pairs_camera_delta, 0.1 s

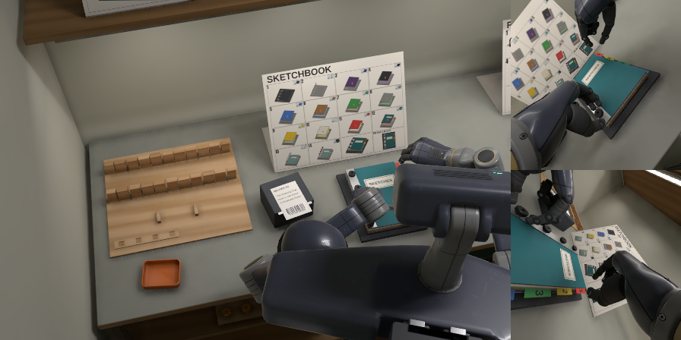R 430 -17 1707, -28 17 95, -87 -45 -17, 9, tips 15 30 124, 15 64 126, 6 44 74, -10 40 66, -21 39 60. L 312 128 1638, 4 63 77, -18 77 -62, 24, tips 15 -27 124, 24 -67 125, 6 -66 125, -10 -40 66, -22 -39 59. Base. Camera 1422, -4 -63 -77

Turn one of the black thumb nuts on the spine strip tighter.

R: position x=+0 y=+0 z=+0 thumb thumb_x=+0 thumb_y=+0 thumb_z=+0 index index_x=+0 index_y=+0 index_z=+0 middle middle_x=+0 middle_y=+0 middle_z=+0 ring ring_x=+0 ring_y=+0 ring_z=+0 little little_x=+0 little_y=+0 little_z=+0 | L: position x=+0 y=+1 z=+2 thumb thumb_x=+1 thumb_y=+0 thumb_z=+0 index index_x=+0 index_y=+0 index_z=+0 middle middle_x=+0 middle_y=+0 middle_z=+0 ring ring_x=+0 ring_y=+0 ring_z=+0 little little_x=+0 little_y=+0 little_z=+0
